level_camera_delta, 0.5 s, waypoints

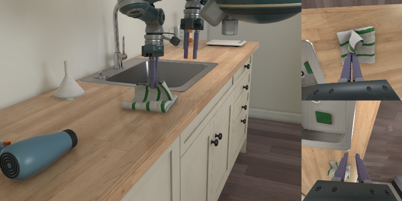R 144 237 1202, -7 99 -15, 91 0 -41, 24. L 0 307 1056, -5 99 -14, -44 -14 -89, 4. Camera 1280, -1 33 95, 100 3 0

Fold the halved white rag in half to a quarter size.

R500500500500500500500 L507534515501500500496
